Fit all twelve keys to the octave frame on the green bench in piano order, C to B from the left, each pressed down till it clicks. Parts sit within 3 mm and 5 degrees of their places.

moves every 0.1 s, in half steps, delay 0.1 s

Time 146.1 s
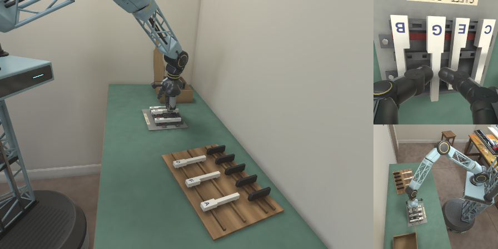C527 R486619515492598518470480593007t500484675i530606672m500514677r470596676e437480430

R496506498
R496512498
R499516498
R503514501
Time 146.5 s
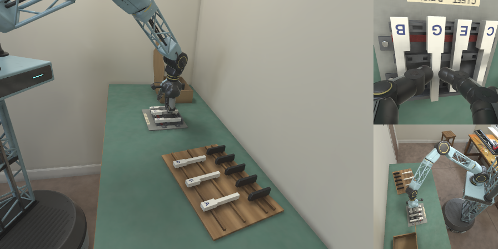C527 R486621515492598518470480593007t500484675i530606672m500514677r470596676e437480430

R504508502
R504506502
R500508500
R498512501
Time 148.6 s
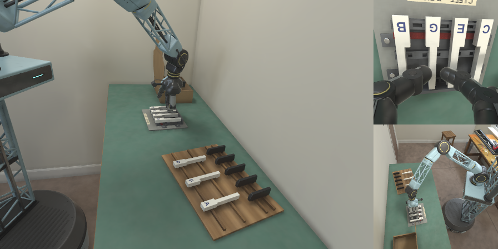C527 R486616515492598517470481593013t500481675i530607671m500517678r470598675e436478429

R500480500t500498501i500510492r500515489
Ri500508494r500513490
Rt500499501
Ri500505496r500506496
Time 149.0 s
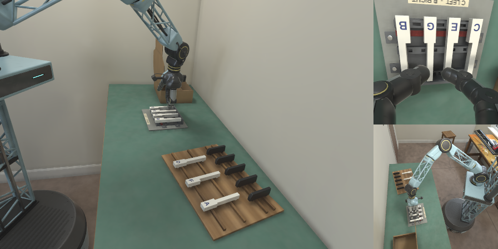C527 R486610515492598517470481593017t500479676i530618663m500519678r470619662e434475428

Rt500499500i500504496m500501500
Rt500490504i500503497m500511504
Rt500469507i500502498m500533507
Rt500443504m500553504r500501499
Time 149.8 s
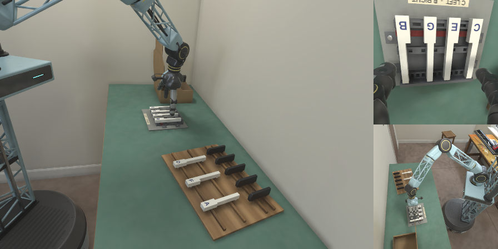C527 R486611515492598517470481593137t500419680i530621660m500580681r470623658e434475428

Ri500501499
Rt500499499m500499500r500502498
R501500494t500503499m500494500
R504500488499498498500t500507500m500491500r500502498
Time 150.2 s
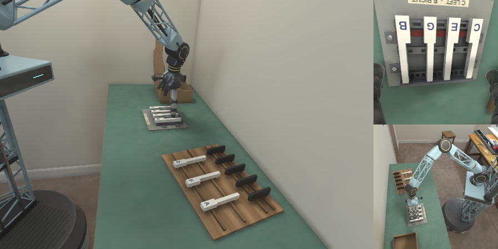C527 R486611515492598517470481593152t500409676i530625656m500589678r470623659e434475428

R506498482t500510500m500490500
R508498479497498499500t500511500m500490500
R511500472497498499500t500510500m500490500
R512500467497498499500t500508500m500489500
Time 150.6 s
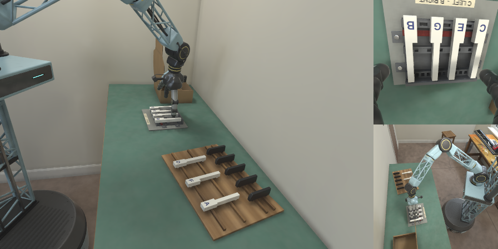C527 R488610512492598516468482593135t500419676i530625657m500577678r470622659e434475427

R512500462t500506500m500489500
R514500458497498499500t500506500m500489500
R515500455t500507499m500489499
R516500454499500498500t500508499m500489500
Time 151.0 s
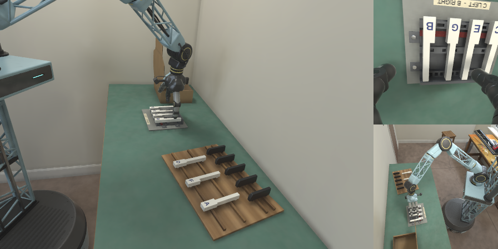C527 R490610504492599514467484593114t500427677i530625657m500564678r470622659e434475423

R517500452499500498500t500508499m500489500
R517500452497498499500t500508500m500488500
R517500452497498499500t500509500m500488494
R516500454497498499500t500509500m500488489
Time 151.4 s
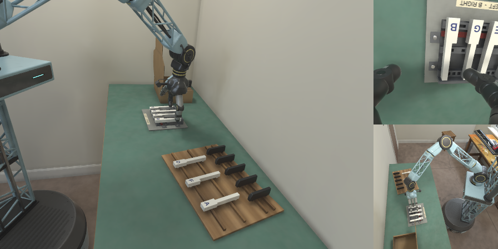C527 R494610494493599513466485593092t500436676i530625657m500551678r470622659e433474417

R515498453496498498500t500510500m500489485
R515500453t500509500m500490487
R516500454497498499500t500509498m500490492
R518500453497498499500t500510493m500490497
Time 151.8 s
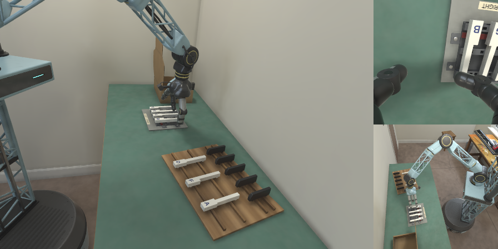C527 R497610483494599511464487593066t500446676i530625657m500535663r470622659e432474412

R518500453496498498500t500511488m500494499
R515500453t500511485m500495500
R515498453496498498500t500511488m500495500e496504474
R517500452t500510492m500495500e496504474
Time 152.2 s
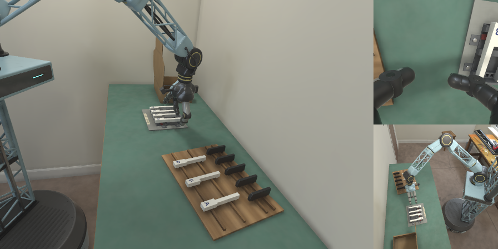C527 R501610473495599509463489592044t500459665i530625657m500527660r470622659e431474408

R515500453497498499500t500508497e496502479
R515500453497498499500t500506500
R518500453496498498500t500505501
R518500453t500506501
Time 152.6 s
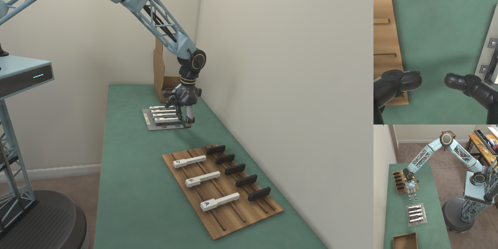C527 R505610463495600507461491592029t500470657i530625657m500522660r470622659e430475403

R515500453496498498500t500503499i500498502m500495498r500502498
R514500451t500501500i500499500m500500501r500503497
R516498454499498498500i500499500m500500501
R518500453497498499500t500502500i500501499m500502501r500504496
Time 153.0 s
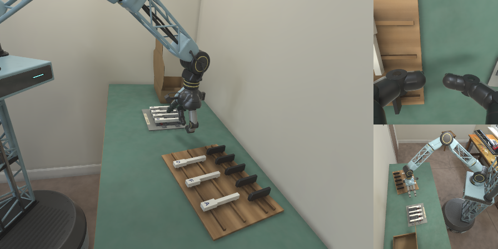C527 R508610452497600505460494591022t500474658i530624658m500519659r470621660e429475399

R517500452496498498500
R516502454r500505496
R516502454499498498500
R517506452497498499500r500503497
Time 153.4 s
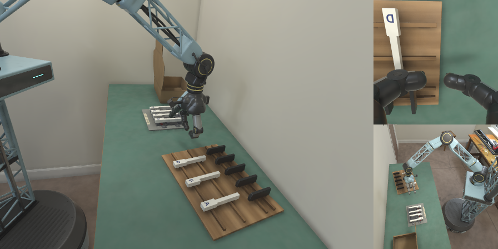C527 R512611442498600504458496591022t500475658i530625657m500521660r470622660e428476395

R516508454496498498500
R516512457496498498500
R514516458496498498500e501516483
R512520462496498498500
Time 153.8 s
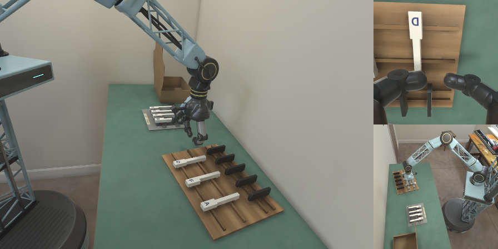C527 R515612433499600502457498590022t500476658i530625657m500521660r470625657e428479391

R508522471
R507522481
R504524488
R503522493
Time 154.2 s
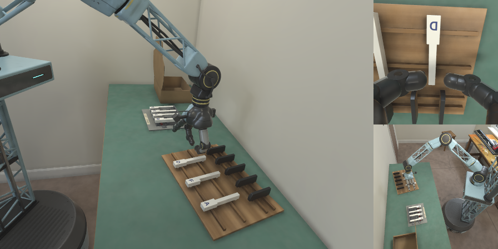C527 R518617426500600500456500590022t500476658i530625657m500521660r470625657e429483389

R501516497
R502510499
R499506498
hold
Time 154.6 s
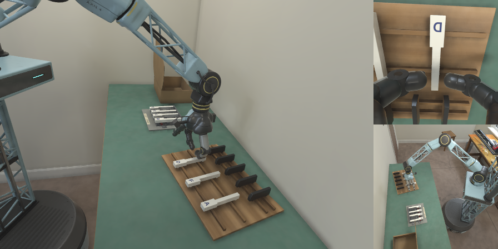C527 R518621425500600500456500590022t500476658i530625657m500521660r470625657e430485389

hold
hold
R501516502
R502530503
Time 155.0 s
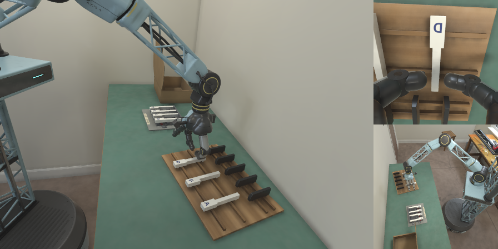C527 R518621425500600500456500590022t500476658i530625657m500521660r470625657e430485388

R502536503
R501530502
R500518500
hold
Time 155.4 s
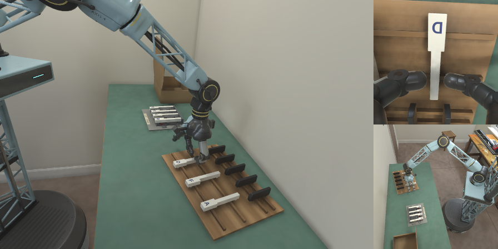C527 R518628425500600500456500590022t500476658i530625657m500521660r470625657e433489389

hold
Rt500502500m500498500
Rt500505500m500495500
Rm500495500
Rt500504500m500495500
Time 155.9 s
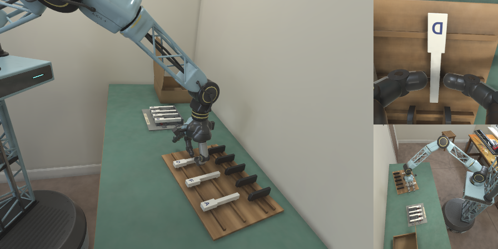C527 R518629425500600500456500590019t500477658i530625657m500520660r470625657e433490389

Rt500504500m500495500
Rm500495500
Rt500504500m500495500
Rt500504500m500495500
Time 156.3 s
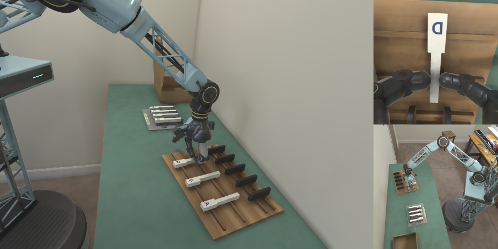C527 R518629425500600500456500590009t500482658i530625657m500514660r470625657e433490389

Rt500499500m500499500
Rt500502498i500498502m500495497r500498502
Rt500504496i500493506m500491494r500493506
Rt500507495m500488492
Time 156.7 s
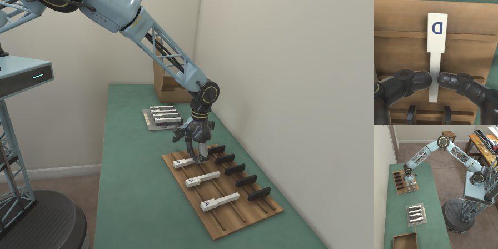C527 R518629425500600500456500590006t500483659i530625657m500512661r470625657e433490389

R500498500t500507496i500493506r500492506
R500484500t500508496i500492506r500492506
R500470500i500492506m500488493r500492506
R499464498i500492506r500492505
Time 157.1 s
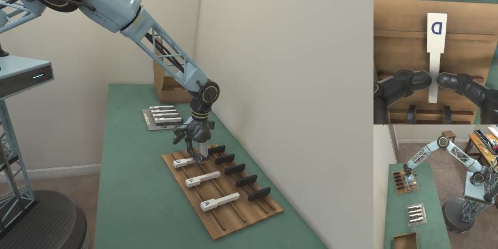C527 R518628425500600500456500590006t500482658i530617664m500512660r470616664e432489389

R499468498i500492505r500492505
R500480500r500492505
Ri500497502r500492505
Ri500496502r500492505
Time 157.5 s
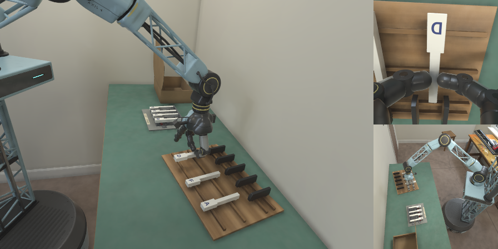C527 R518621425500600500456500590006t500482658i530606671m500512660r470606670e431485389

hold
R498498501
R495486510i500497502r500498501
R492472524i500496502
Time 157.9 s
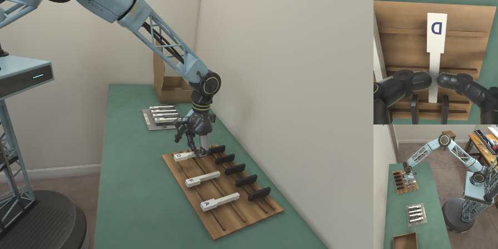C527 R518621425500600500456500590006t500482658i530602673m500512660r470599675e431485389

R484468546
R476474567497502499500i500499500r500499500e497472530
R470486585497504499500i500499500e502476541
R468494596i500498501r500499500e505478553
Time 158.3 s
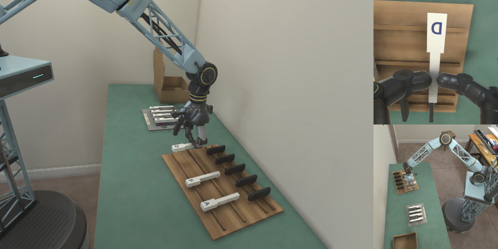C527 R515616435500600499457501590006t500482658i530598675m500512660r470597676e429479393

R465498599500504500500i500497501r500498501e507480560
R465498599498506501500e507482560
R464498598
R464500598500504500500
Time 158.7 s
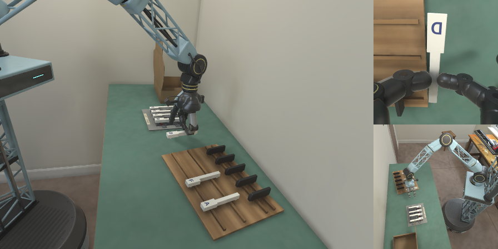C527 R508615456501600498460502592006t500482658i530596676m500512660r470595676e431475406

R466498597500506500500
R464496598
R465498599498504501500
R465500599497504499500
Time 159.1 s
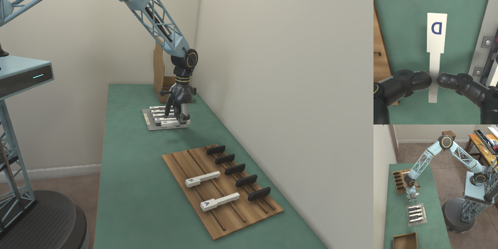C527 R500614477500600498463502593006t500482658i530595676m500512660r470595677e432472419

R464500598499504498500e503498564
R464500598500504500500e502502560
R466502597500504500500e503506564
R465508599e504510566
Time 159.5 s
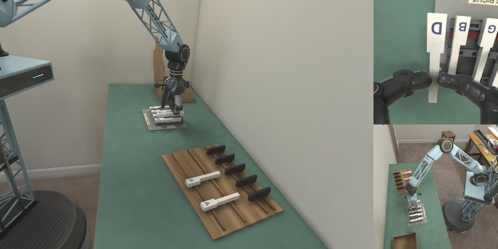C527 R493614498501600496466504594006t500482658i530595676m500512660r470595677e432472434

R464512598e504514566
R467514594e503518564
R471516586e502520560
R474516575e502520553
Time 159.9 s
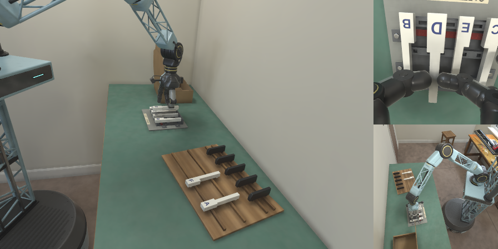C527 R486617519501600496467504594006t500482658i530595676m500512660r470595677e433474449

R480516555
R486512537
R493506519
hold
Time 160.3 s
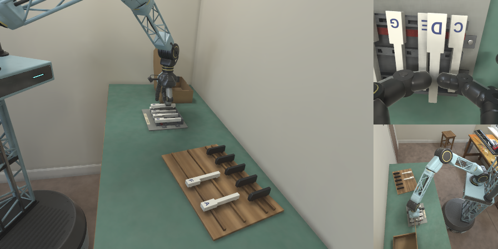C527 R482620532501600495467505594006t500482658i530596676m500512660r470595677e433478458

hold
hold
R499504498500502500500
R496510498
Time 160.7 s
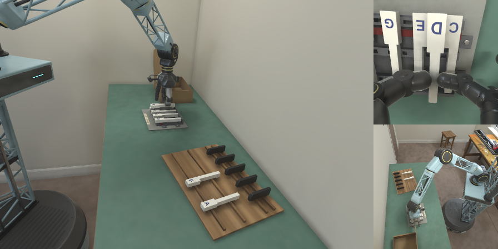C527 R481621533501600496467504594006t500482658i530596676m500512660r470595677e433478459

R496514498
R499516498
R503514498
R504510500
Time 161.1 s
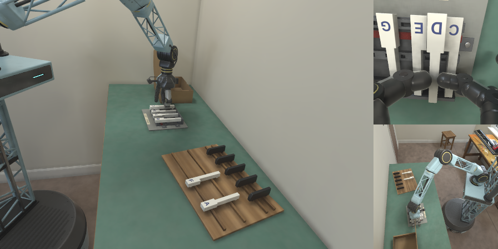C527 R481623533501600496468504595006t500482658i530596676m500512660r470595677e434480459

R504508500
R500508500
R500506500
hold
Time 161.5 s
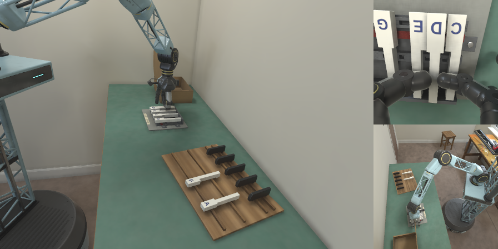C527 R481626533501600496468504595006t500482658i530596676m500512660r470595677e435481460

hold
Rt500506496i500499500m500491495
Rt500502499m500497499
Rt500499500i500501500m500501500
Ri500501500
Rt500498500
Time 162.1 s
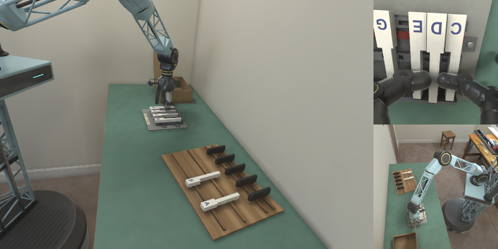C527 R481626533501600496468504595006t500482658i530595676m500512660r470595677e435481460

Rm500502500
Rt500496500m500504500
Rt500495500i500509495m500507500r500510495
Rt500497500i500517490r500517491
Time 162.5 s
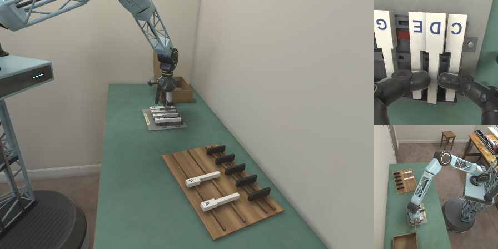C527 R481626533501600496468504595010t500480658i530596676m500514660r470595677e435482460

Rt500499500i500520488r500517490
R500498500t500501500i500516489r500515490
R497488499502500499500i500512491r500511492
R493478497503500501500i500509493r500511491
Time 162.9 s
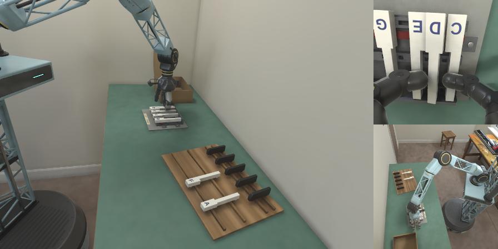C527 R481626533501600496468504595019t500477658i530615665m500519660r470613667e435481460

R487482491506500501500r500508493
R484494489507496503500
R487500491504464502500i500501499r500505496
R495500496501428502500
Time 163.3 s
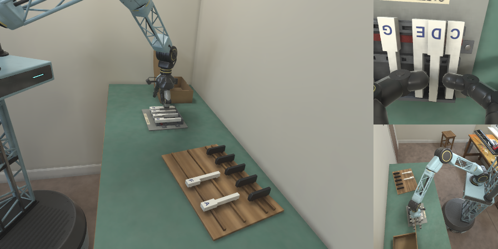C527 R479623531500600499467501594018t500478658i530624658m500519660r470621660e434478456

R499500498500412500500
R500500500500410500500r500501499e520530464
R500500500500410500500e523538457
R501502497500412500500e524540459
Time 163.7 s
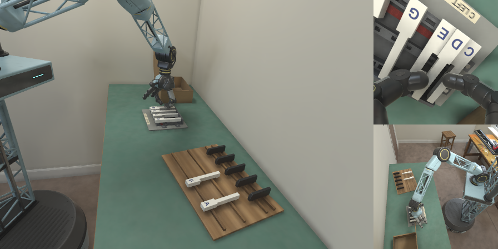C527 R478623531500600500419500558018t500478658i530624657m500519660r470625657e437482449

R502500499500414500500
R500500500499416498500
R500500500499416498500e511526476
R500502500500438500500
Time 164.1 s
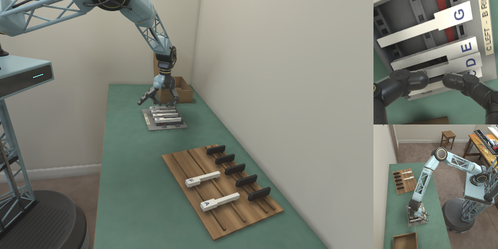C527 R478623531500600500400500496018t500478658i530624657m500519660r470625657e441489442

R500510500500472500500
R498512501
R498512501
R501512497
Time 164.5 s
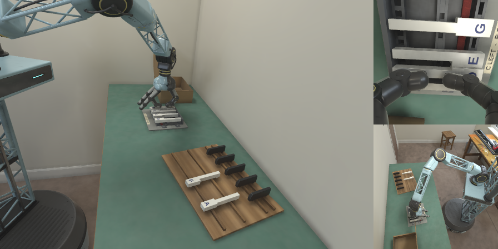C527 R478625531500600500405500468018t500478658i530624657m500519660r470625657e443493440

R501514497
R501518497
R501520497
R501520497
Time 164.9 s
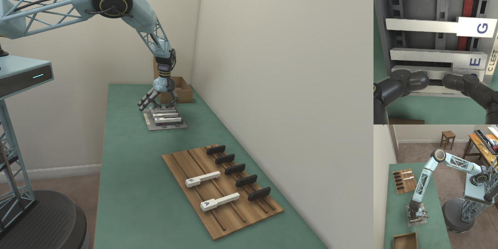C527 R478626531501600500405500468017t500479657i530624657m500519659r470625657e443494440

Rt500501500i500499501m500499501r500499501
Rt500502499i500495505m500496499r500495504
Rt500504499i500493506m500493498r500493506
Rt500503499i500493506m500494498r500493506
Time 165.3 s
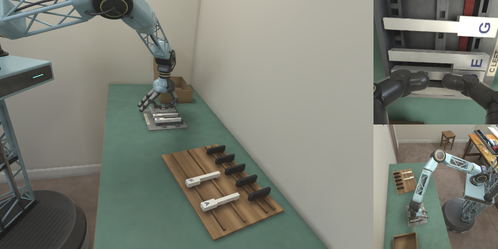C527 R478627531501600500405500468016t500479657i530623658m500518658r470624658e443495441

R499506498t500501500i500496503m500497499r500497503
R497500499t500498502i500502498m500504502r500502499
R497496499t500494502i500506494m500508503r500506495
Rt500494502i500508494m500509503
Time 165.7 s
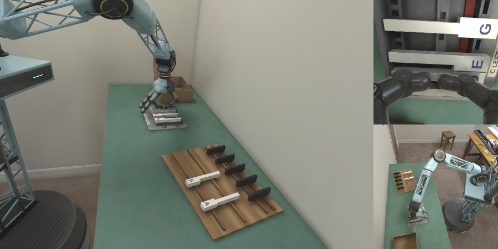C527 R478628531501600500405500468009t500481656i530617663m500514657r470619662e443495441

R500488500t500494502r500505496
R500470500t500497501m500504501
R504452491500504500500
R509442473501510502500t500501500m500499500r500502498
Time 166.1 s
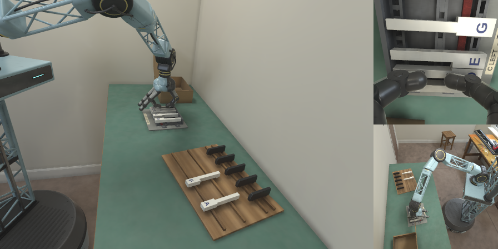C527 R478625531500600500405500468023t500475658i530625657m500522660r470623658e442493440

R519448451501520502500t500501500m500499500e488468454
R529460430500528500500e487470445
R536476414500532500500
R539484405500530500500
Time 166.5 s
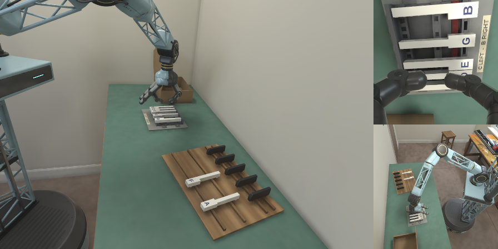C527 R482614522500600500402500482022t500476658i530625657m500522660r470623659e439485431

R541492399499528503500
R542494398498526501500r500503497
R541498399500526500500e488492439
R539498400500530500500e488496439
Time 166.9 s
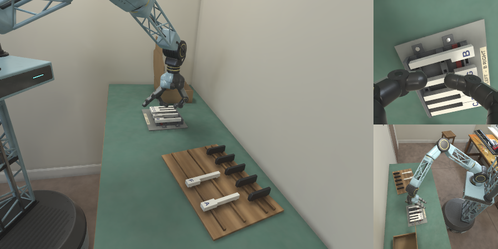C527 R491611500500600500400500503022t500476658i530625657m500522660r470623659e436481418

R542500398500532500500
R542500398500532500500
R539500400500532500500
R539500400500532500500
